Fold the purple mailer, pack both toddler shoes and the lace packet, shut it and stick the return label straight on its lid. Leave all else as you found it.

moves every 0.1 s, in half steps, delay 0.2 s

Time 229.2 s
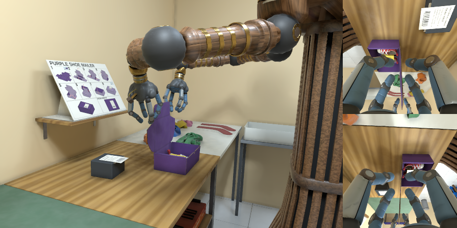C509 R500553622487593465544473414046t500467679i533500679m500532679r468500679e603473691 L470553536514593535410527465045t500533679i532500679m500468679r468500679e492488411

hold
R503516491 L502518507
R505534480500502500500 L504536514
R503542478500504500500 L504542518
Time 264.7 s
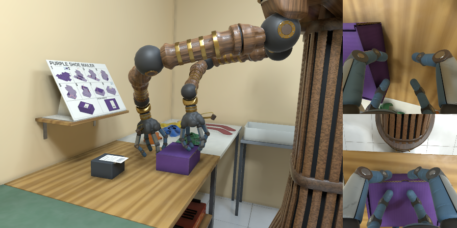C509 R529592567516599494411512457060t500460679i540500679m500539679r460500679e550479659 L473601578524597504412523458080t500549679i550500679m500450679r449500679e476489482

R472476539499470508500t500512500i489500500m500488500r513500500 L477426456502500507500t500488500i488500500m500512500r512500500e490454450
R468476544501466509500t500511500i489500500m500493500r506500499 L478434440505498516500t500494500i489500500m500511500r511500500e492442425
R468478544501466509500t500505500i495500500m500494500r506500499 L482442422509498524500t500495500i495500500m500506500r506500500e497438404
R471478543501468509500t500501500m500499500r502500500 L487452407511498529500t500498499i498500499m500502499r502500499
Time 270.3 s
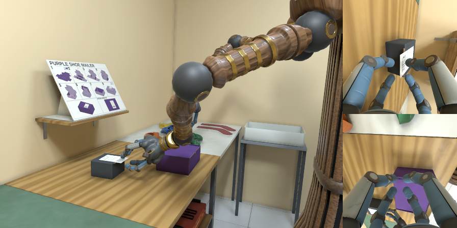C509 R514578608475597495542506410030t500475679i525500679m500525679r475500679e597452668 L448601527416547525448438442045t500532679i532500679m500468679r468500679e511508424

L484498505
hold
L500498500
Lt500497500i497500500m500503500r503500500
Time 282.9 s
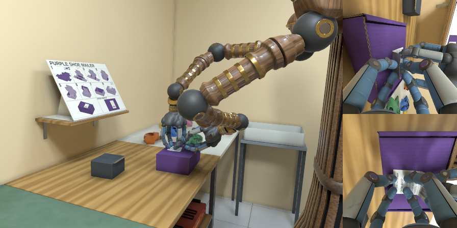C509 R500595572500600500544501410030t500476679i526501679m499525679r476500678e561469636 L518590566416547528446437443023t500521679i523501679m500478678r479500679e515529469

Ri500498500 L519498494
Rm502504501 L531500489
Rt500496502 L546498484
L553498482
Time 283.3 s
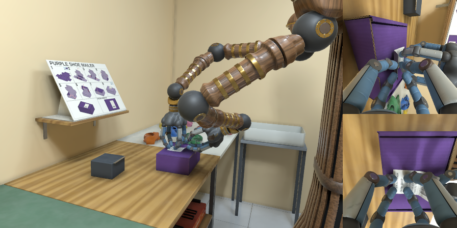C509 R500595572500600501544501410031t500476679i526500679m500526679r475500679e561469636 L522590565416547528446438444023t500521679i522501679m500478678r479500679e517531469

R504506501m501502501r495501503e499502497 L549498479
R504490501e500492500 L527498458
R504474499t500493502i503501500m501504501r492500503e501486503 L500498437500500500500
R510476495t500492500i508501500m499507500r491500500 L473496423501502496500
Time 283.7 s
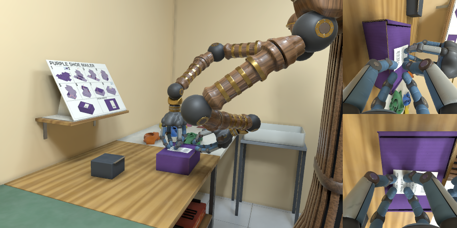C509 R500595573500600501544501410034t500474679i526499679m501528680r474500679e561468636 L533590560416547528446438444023t500521679i522501679m500478678r479500679e519534469

R518488491t500489499i513501500m499511499r490499498 L453494414503502492500
R520496492t500491498i512500500 L441492412505504491500e459420391
R521498494i508500500 L436492415504504489500e462406388
R521498494 L435488419501504485500
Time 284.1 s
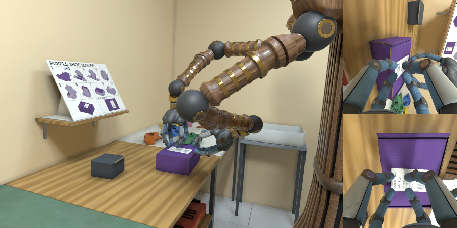C509 R502591572500600500544500410048t500466680i532500679m501533679r465500680e562466637 L527589545418549530443440444023t500521679i522501679m500478678r479500679e514526455

R522498493 L434482427498504480500
R521498494 L435476436495504473500
R521498494 L435470444490504467500
R521498494 L433466448490502463500e516372398
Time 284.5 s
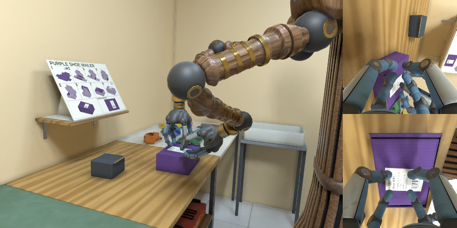C509 R506591570500600500544500410059t500460679i539500679m501539679r461500679e563465638 L513587527425557534435448445023t500521679i522501679m500478678r479500679e507504430

R518498496 L431466449490502463500e539402386
R519496494 L431468449491504463500e546420404
R521498494 L435468450491504465500
R515508499 L456474468495504477500e508412488
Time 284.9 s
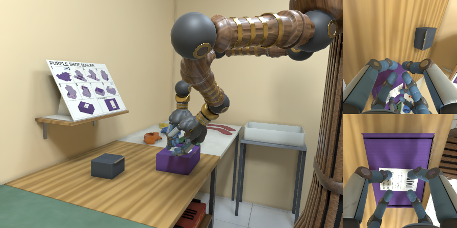C509 R510591569500600500544500410060t500460679i540500679m501539679r461500679e563464639 L498581515443577530422463449023t500521679i522501679m500478678r479500679e511478406

R508518503e494514494 L483486494499502491500e503468499
R504524501e494516494
R502524501e496518494
R503516499
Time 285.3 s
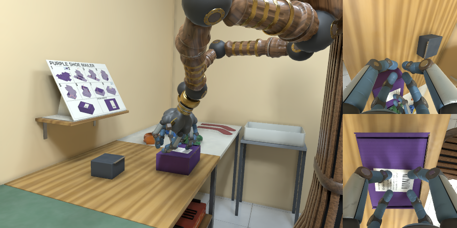C509 R513593568500600500544500410060t500460679i540500679m501539679r461500679e563465639 L489577507458587528416475452023t500521679i522501679m500478678r479500679e515462399

R504508501 L502498501
Rr498500501
hold
Rt500499501m499501500r497500501
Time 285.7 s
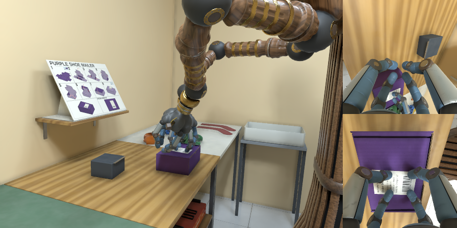C509 R513596568499600501544501410059t500461678i540500679m501539679r462500678e563466639 L489577507458587528416475452023t500521679i522501679m500478678r479500679e515462399

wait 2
Rr496500501
Rr496500502
L501498503
Rt500498502
Rr495500502
hold
R504508499t500497501
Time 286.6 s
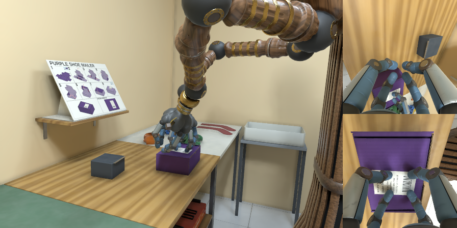C509 R513595568499600501544501410059t500462679i540500679m500540679r462500678e563466638 L489577507458587528416475452023t500521679i522501679m500478678r479500679e515462399

R504502499t500493501i503500500m500503500r491499502 Lt500504500i504499500m500496501r496500500
R504482501t500486501i509500500m500509500r484500502 Lt500510500i509499500m500491501r490500500
R508458509t500480500i514500500m500514500r477500501 Lt500513500i513500500m500487501r487500500
R518442527t500488499i513500500m500512500r487500499e524460529 Li510500500
R529440550t500496499i508500500r496500499e535450539
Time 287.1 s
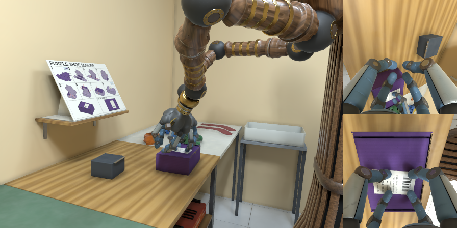C509 R513594568499600501544501410068t500455680i542500679m500543679r455500680e563465639 L488577507458587528416475452030t500525679i524500679m500475679r476500679e515462399

R537442565r503500499e548452550
R540444575t500502500e559454556
R542448582498506499500e564456554
R543458584499514497500e569460553
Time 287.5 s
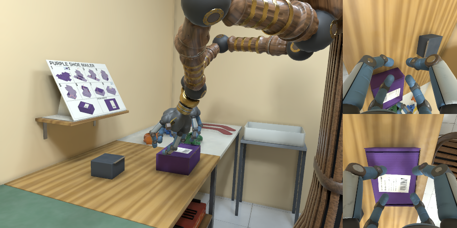C509 R519580580499600500544501410091t500444679i554500679m500554679r444500679e575451651 L489577507458587528416475452050t500535679i534500679m500465679r466500679e515462399

R546468588501524498500e571470552
R548476588500530500500e574472549
R547480590500532500500e576476545
R547480590501534498500e572478537
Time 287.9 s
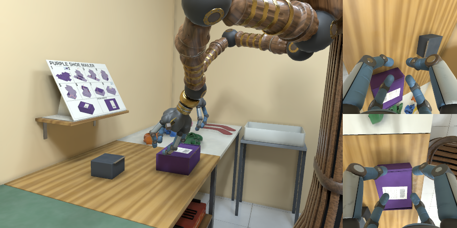C509 R527572597500600500534500406090t500445679i555500679m500554679r445500679e588444661 L489577507458587528416475452050t500535679i534500679m500465679r465500679e515462399

R547480590501534498500e579488540
R541484577501528498500e582516545
R524490542500516500500e548524527
R507498511
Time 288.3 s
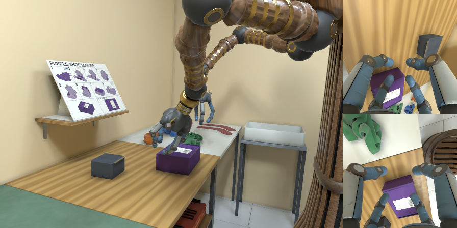C509 R539567619500600500506500400090t500445679i555500679m500554679r445500679e611440673 L489577508458587528416475452050t500535679i534500679m500465679r465500679e515462399

R499500497
hold
hold
hold
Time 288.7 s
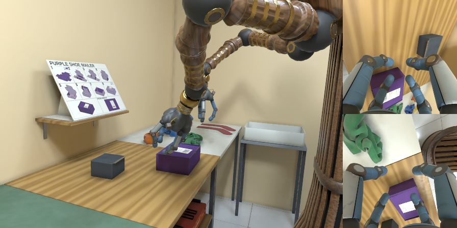C509 R540566623500600500502500400090t500445679i555500679m500554679r445500679e613441674 L489577508458587528416475452050t500535679i534500679m500465679r465500679e515462399

R504498499
hold
hold
hold
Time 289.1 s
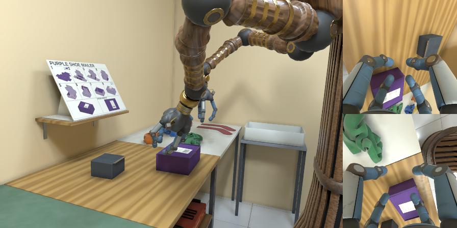C509 R540566622500600500502500400090t500445679i555500679m500554679r445500679e613441674 L489577508458587528416475452050t500535679i534500679m500465679r465500679e515462399

hold
L503498499
hold
hold
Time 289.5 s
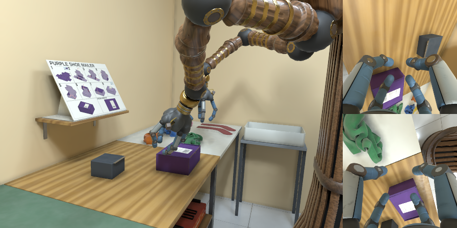C509 R540566622500600500502500400090t500445679i555500679m500554679r445500679e613441674 L489577508458587528416475452050t500535679i534500679m500465679r465500679e515462399

hold
hold
hold
hold
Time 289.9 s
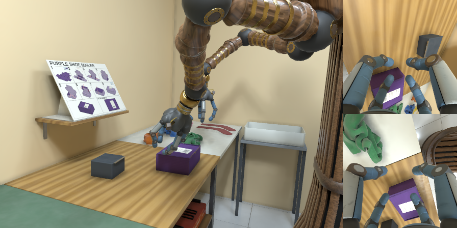C509 R540566622500600500502500400090t500445679i555500679m500554679r445500679e613441674 L489577508458587528416475452050t500535679i534500679m500465679r465500679e515462399

done
